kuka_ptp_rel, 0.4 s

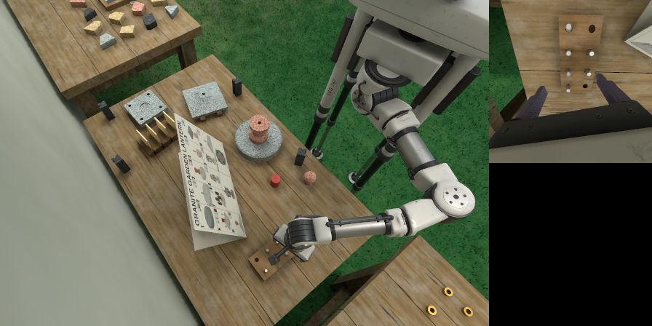R joints -60 91 99 108 -89 -80 -48, 711 55 105, -1 -1 -100, 0 -100 1, 95. Torso joints 626. Base. Camera 937 48 1042, -36 -29 -89, -62 79 0

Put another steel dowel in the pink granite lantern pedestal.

PTP_REL {A1 0.37, A2 -1.82, A3 1.62, A4 -1.40, A5 2.01, A6 1.07, A7 0.65}
